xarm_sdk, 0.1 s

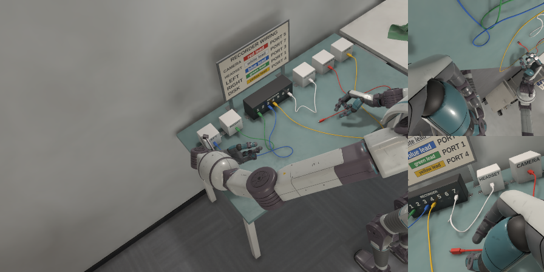R 518 -76 61, 24 75 -62, 95 -31 0, 9, tips 21 37 153, 24 79 155, 9 54 93. L 537 425 215, -49 -77 41, 18 37 91, 11, tips 21 -36 153, 23 -80 155, 9 -54 93. Base. Camera -248 924 1560, 58 -21 -79, -55 -81 -19
right.set_servo_cartesian([518.2, -76.0, 60.9, -179.9, -51.6, 71.8])
right.set_gripper_position(67)
right.move_thumb(21.4, 36.8, 153.5)
right.move_index(23.5, 78.7, 154.5)
right.move_middle(8.7, 54.4, 93.1)
left.set_servo_cartesian([537.3, 425.3, 215.4, 65.7, -2.4, -31.4])
left.set_gripper_position(79)
left.move_thumb(21.0, -35.6, 153.5)
left.move_index(23.3, -80.0, 155.1)
left.move_middle(8.8, -54.1, 92.7)
base.move(0.0, 0.0, 0.0)

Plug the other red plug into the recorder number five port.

right.set_servo_cartesian([520.2, -74.3, 59.9, -179.8, -51.6, 72.0])
right.set_gripper_position(65)
right.move_thumb(21.3, 37.0, 152.8)
right.move_index(23.5, 79.0, 154.6)
right.move_middle(8.8, 54.4, 93.4)
left.set_servo_cartesian([537.2, 425.2, 215.2, 65.7, -2.4, -31.4])
left.set_gripper_position(77)
left.move_thumb(21.3, -36.1, 153.4)
left.move_middle(8.8, -54.0, 92.4)
base.move(0.0, 0.1, 0.0)
